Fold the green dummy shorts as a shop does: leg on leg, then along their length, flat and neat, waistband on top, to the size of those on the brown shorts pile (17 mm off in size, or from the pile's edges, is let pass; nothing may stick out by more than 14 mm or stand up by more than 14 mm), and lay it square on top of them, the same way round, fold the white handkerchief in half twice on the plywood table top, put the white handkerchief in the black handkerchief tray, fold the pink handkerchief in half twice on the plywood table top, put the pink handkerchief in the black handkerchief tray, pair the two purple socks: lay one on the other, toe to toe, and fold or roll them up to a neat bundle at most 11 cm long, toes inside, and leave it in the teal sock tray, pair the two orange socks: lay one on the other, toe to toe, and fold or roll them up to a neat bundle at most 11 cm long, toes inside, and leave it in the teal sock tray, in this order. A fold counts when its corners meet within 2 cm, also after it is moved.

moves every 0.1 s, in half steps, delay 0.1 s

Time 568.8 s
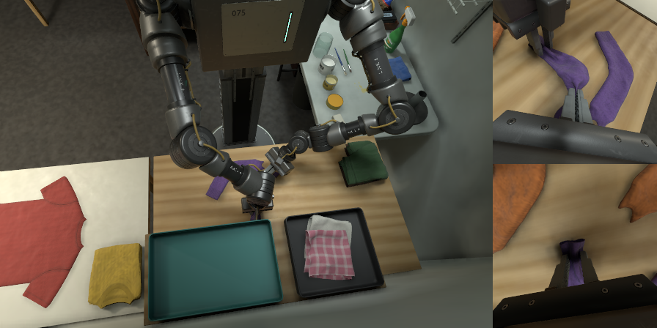C568 R518758303501600494401500487022e469653321 L525751337445574461442500581003e620668361

hold
R498502500500500500494
hold
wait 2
R500502500500500500493
hold
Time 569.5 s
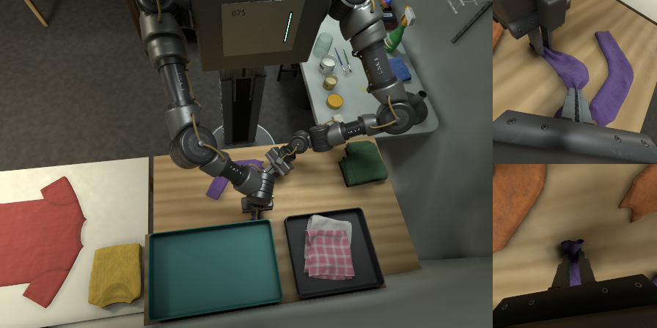C568 R518758303501600494401501487016e469653321 L525751337445574461442500581003e620668361

hold
hold
R498502500500500500495
hold
hold
hold
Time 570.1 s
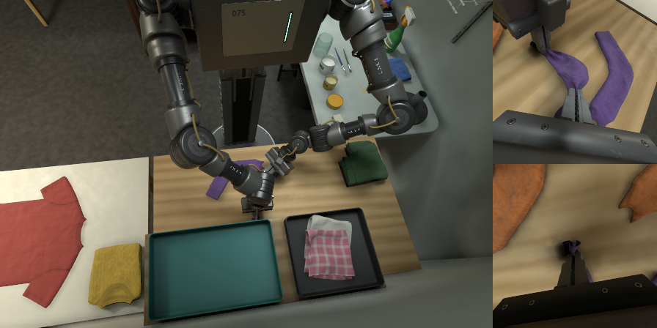C568 R518758303501600494401501487004e469653321 L525751337445574461442500581003e620668361

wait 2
R498490500500502500500 L502490501500502498500
R496474501500506500500 L507478502500504498500
R492454502500510500500 L509464504502508500500
R489442507500512500500 L512454507502510500500e519454487
R488434511500514500500 L515450509502512500500e521448486
R487432514502518500500 L515448511501514498500e522446488
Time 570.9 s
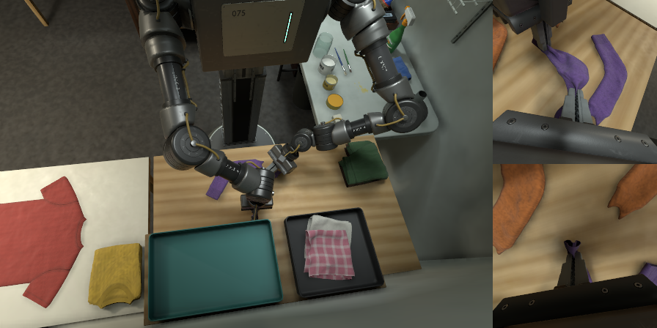C568 R517751304501600493400501493004e465648319 L527745337444575464446500584003e623662359

R486430518502520500500 L514448513501516498500e520446489
R485432520504520499500 L514448515501518498500
R482444525504520499500e474464488 L509458518501518498500
R480458528504522501500 L503468520501518496500
R479472530506522500500 L500480523501518496500
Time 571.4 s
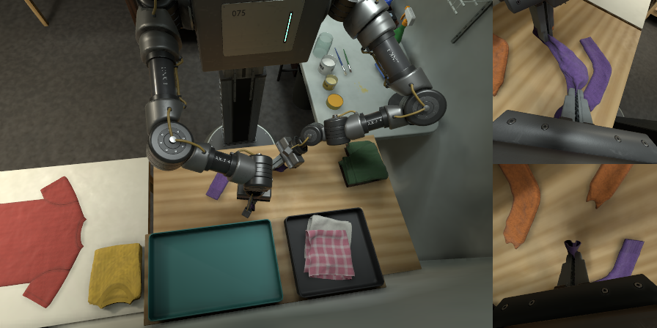C568 R513734308501600495400502509004e458638315 L530732341441576473458500591003e628649357

R477480533508524500500 L498486523501520498500
R473488538508524498500e470490495 L494492526501522498500
R469490541508524498500e472482495 L492494527501522498500
R466490546508524500500e468484496 L489494530501522498500
R467492548508524500500 L485496531501522498500
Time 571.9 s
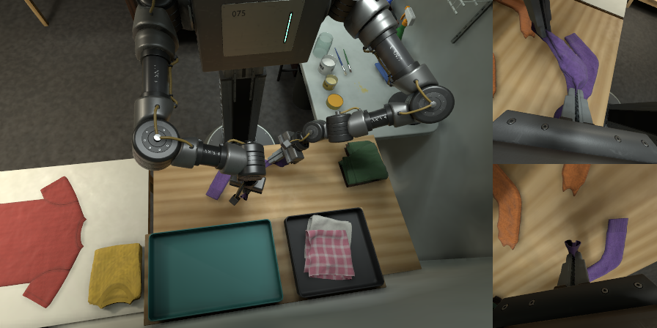C568 R507729317502600500404502529004e451635314 L530729347439578483474500597003e628644355

R471496540506520500500 L484496527501518498500
R477500531506514499500 L488498519501512498500
R486500516504508499500 L493500512
L497500505500504500500
R500500502 L500500502
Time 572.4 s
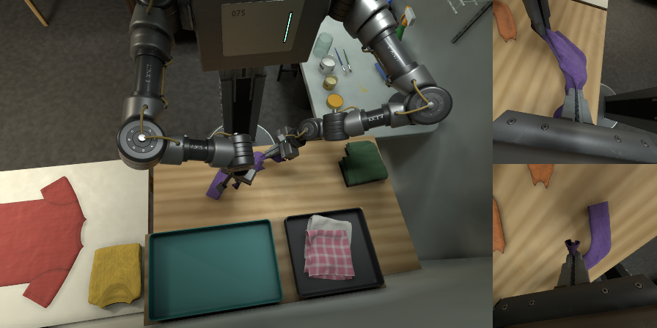C568 R500728326503600505410501543004e444635314 L527728353439579492486500599003e624642352

hold
hold
hold
hold
hold
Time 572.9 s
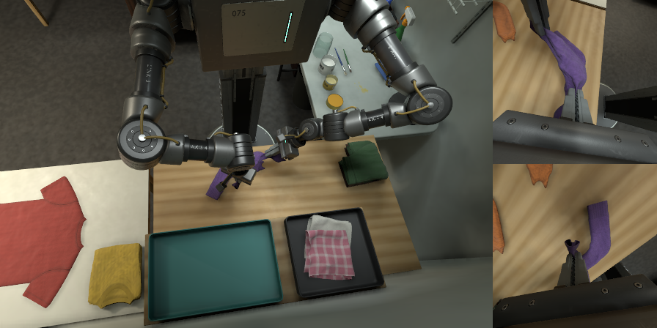C568 R500728326503600505410500543004e444635314 L527728353439579493487500599003e625642352

hold
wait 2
R485502500 L486502502
R471506499 L471506501500500498500
R454514499 L455514501501500496500
R444522500 L444520500500500494500e434516467
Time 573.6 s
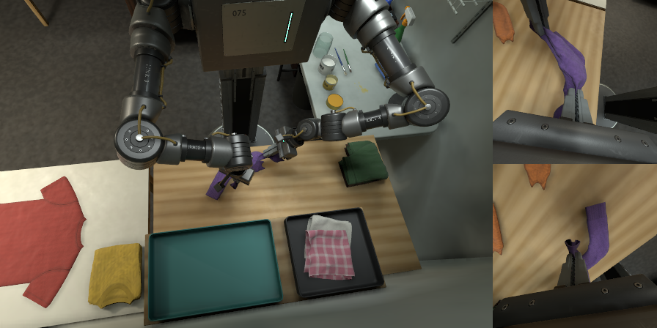C568 R498728326503600505410500543004e441636314 L524729353439579493487500599003e622643351

R442528498 L442526498e428518469
R448532497 L448532499501500496500
R454540497 L456540499501500496500
R460546498 L462542497500500494500
R468542496 L470538497
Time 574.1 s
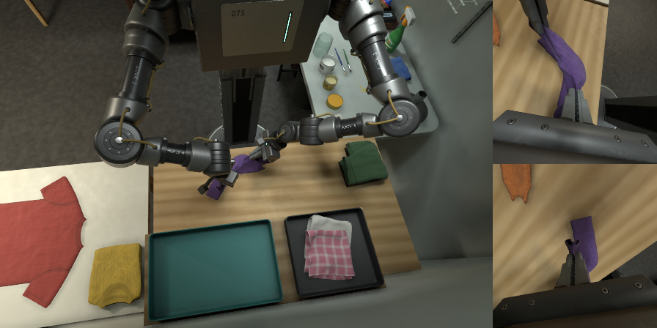C568 R485736326503600505410500543004e429640316 L511736353443582493487499599003e606648344

R477532498 L479530499499500496500
R487518499 L490518501
hold
L502500500
L502500500
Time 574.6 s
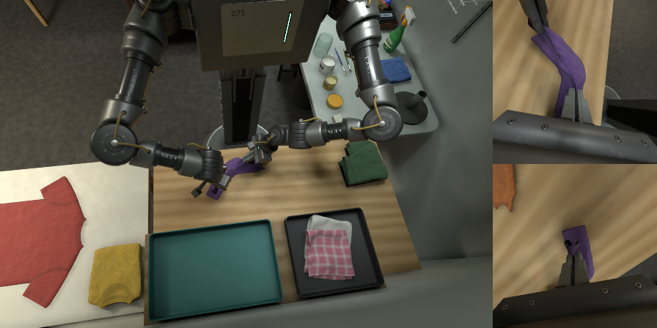C568 R480743326503600505410500543004e425645318 L506742353445583493487500599003e599653344

hold
hold
R493518506 L496516507500512498500
R488534509 L490532511497520497500
R486546503 L489544505498512499500
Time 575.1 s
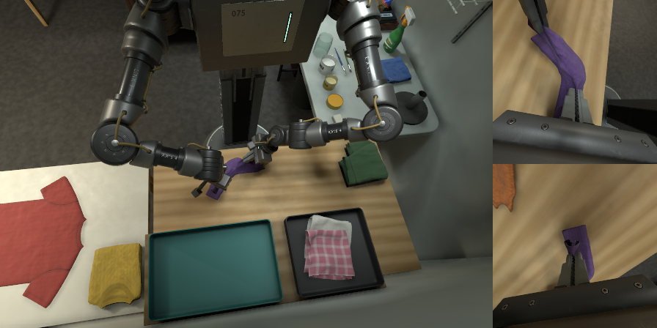C568 R480744326503600505410500543004e425645318 L506743353445583494489500599003e599654344

R489546490 L490544492500496502500
R494544485 L495542489503488503500e504546522
R499538488 L499536490502486501500e509550527
R500530494 L502530493
R500522498 L501522496
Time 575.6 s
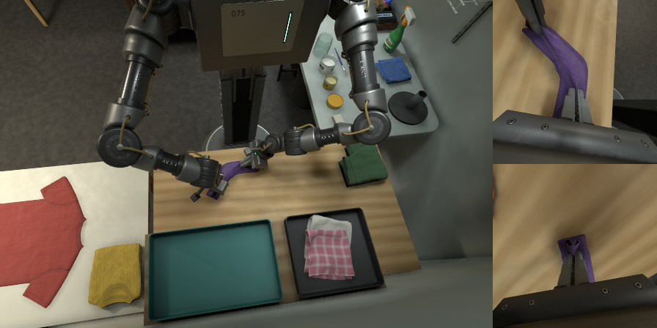C568 R477755324503600505410500543004e424652320 L504754352445583494489500599003e597663347

R498514499 L498512499
R498506499 L498506500
hold
hold
R500500500500500500510 L500502500500500500510
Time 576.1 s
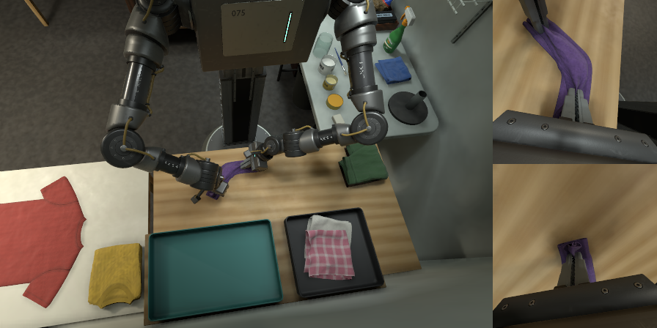C568 R477758324503600505410500543004e425654321 L504757351445583493487500599003e597666349

R500502500500500500505 L500502500500500500505
hold
hold
hold
hold
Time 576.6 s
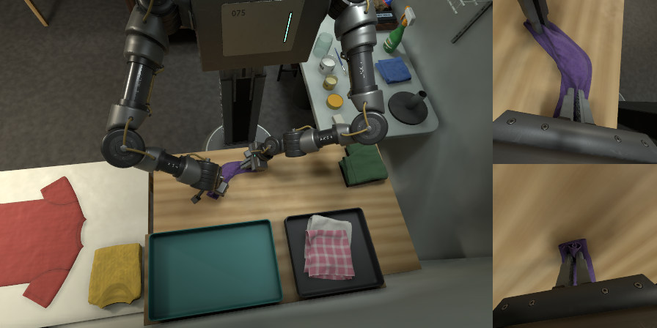C568 R477758324503600505410500543007e425654321 L504757351445583493487500599006e597666349

R500500500500500500507 L500502500500500500508
hold
R500502500
hold
R500502500500500500506 L500502500500500500506
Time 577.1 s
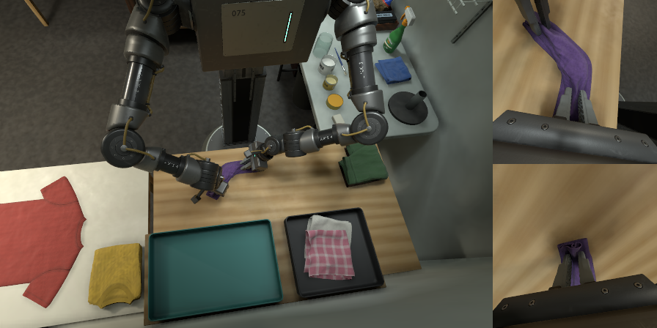C568 R477758324503600505410500543014e425654321 L504757351444583493487500599014e597666349

hold
R500500500500500500507 L502502500500500500507
hold
R500502500500500500507 L500502500500500498507
R500502500
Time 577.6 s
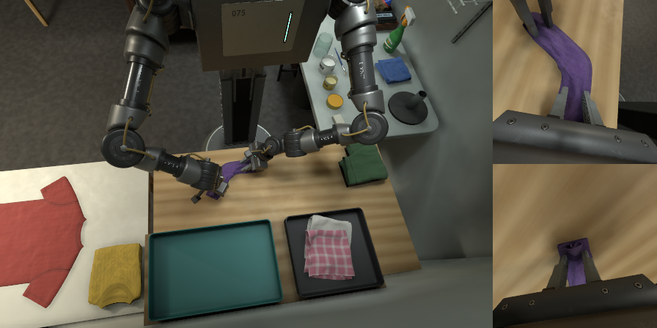C568 R477758324503600505410500543033e425654321 L504757351444583493487500599033e597666349

R500502500500500500506 L500502500500500500507
hold
hold
hold
R500498500 L502500500
R500488500e503488495 L502490500
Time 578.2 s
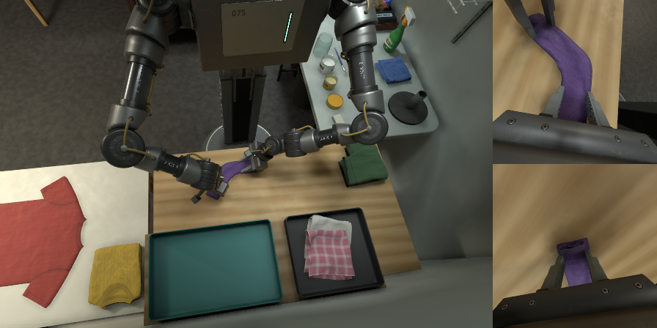C568 R477758324503600505410500543040e425655321 L504757351444583493487500599040e597666349

R500476500e502476491 L506476500502500500497
R503464503500498500500e499470490 L517462502500500502500
R505456505500494500500e498474492 L528456503499500502497
R506452507500492500500e498472492 L532454504499500504500
R508454508500490500500 L536454505499500504496
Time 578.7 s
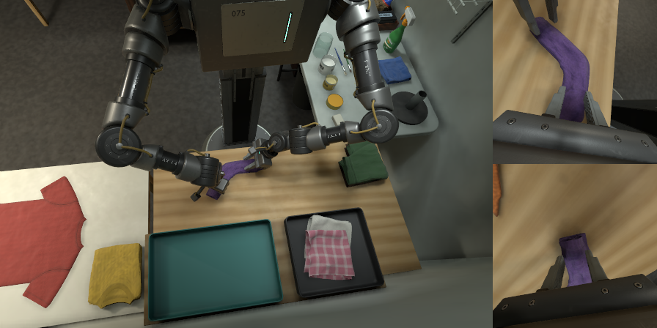C568 R478750325503600505409501541040e424649319 L508749352444582493487500599035e602662348

R512460515500484498500 L548460502500500506500
R519468524501476496500 L560470499500500506496
R522472527501474496500 L565476498
R523472527500474494500 L568476499499500504496
R523472527500472494500 L568474499500500506500
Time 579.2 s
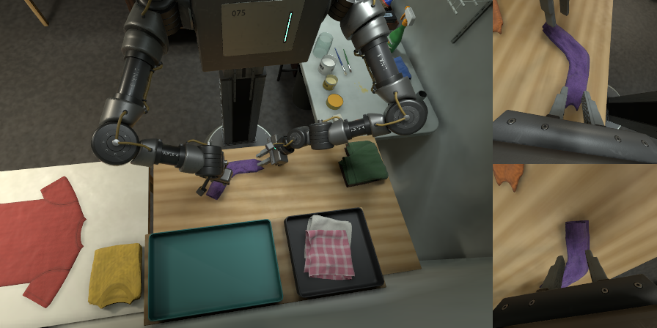C568 R482741329505600505403503525040e425644318 L522741352440580492487500599023e617655352

R524472529500472494500 L567474497500500506497
R524472529500472494500 L567476497
R522474527499474494500 L564478498499500504500e557466535
R513484517500484498500 L541484498e537476524
L516494500500500502500
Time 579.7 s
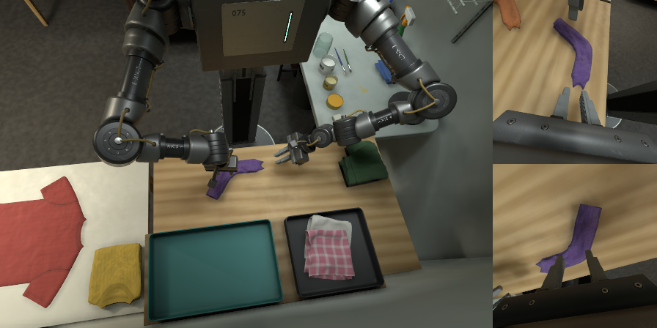C568 R488734336508599506400508502040e428641316 L538734351437577491487500599020e634647361

R500500500
hold
hold
hold
L500500500
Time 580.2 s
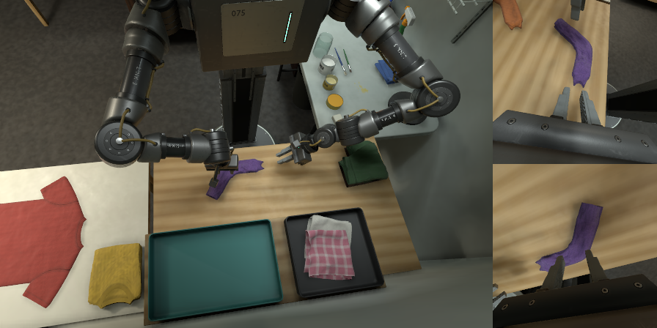C568 R488734336508599507400508501040e429640316 L539734351436577492487500599020e636646362

R502498501
hold
hold
hold
R527504516499496502503 L519502501500500502497
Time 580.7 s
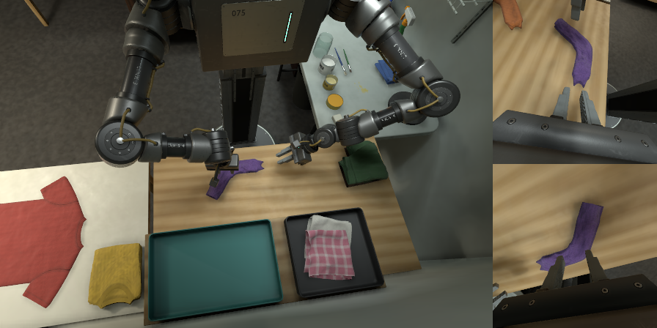C568 R488734336508599507400508501040e430640316 L539734351436577492487500599020e636646362

R553508528495492505506 L538502503e533500533
R569516536494490508500 L550504504499500502500
R569520536492490508506 L551504505499500504495
R567524536494490508500 L547504505
R564528533493490506500e605518516 L542504502499500504500
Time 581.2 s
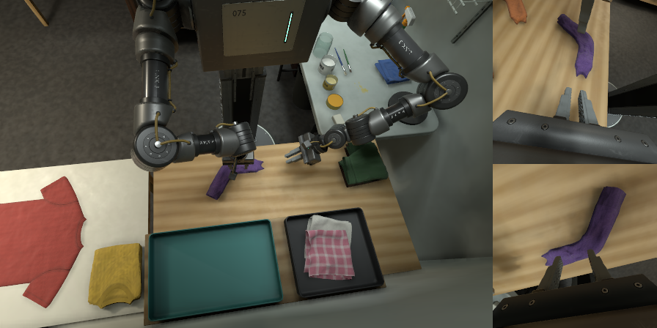C568 R502737343502600503400503494048e448644315 L549735351434575492487500599014e643646369

R565536535495492505500 L541506500e529502540
R572544537497494505504 L544508501499500504495e530508546
R569552534500494506500 L541508500499500504500e525506539
R557556529500494506500 L533506500499500504500
R536556518 L518502497
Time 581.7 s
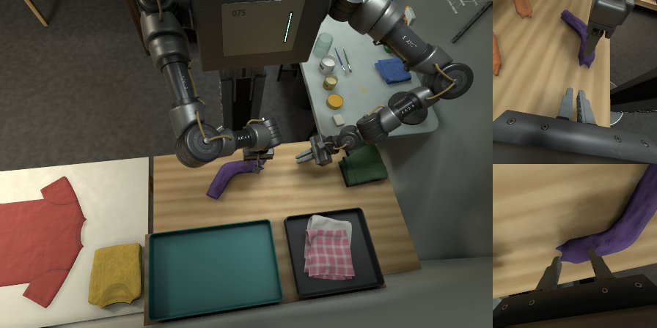C568 R519748352497600500401497488052e473651322 L559737351432573491487500599009e650647379

R515552511 L504500499500500502500
R503540503
R500526502
R500512500
R500504500
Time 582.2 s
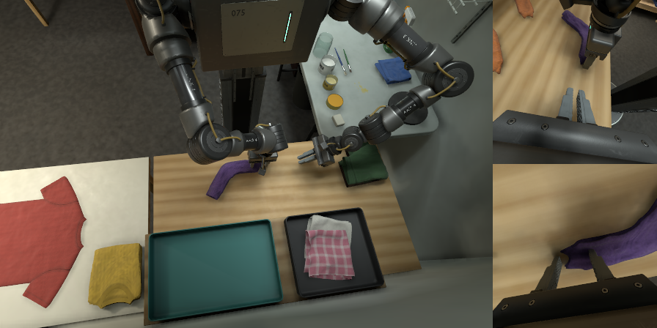C568 R522758354496600500401496487052e479659327 L561737351431572491487500599009e651647381

hold
hold
hold
hold
hold
L498500499
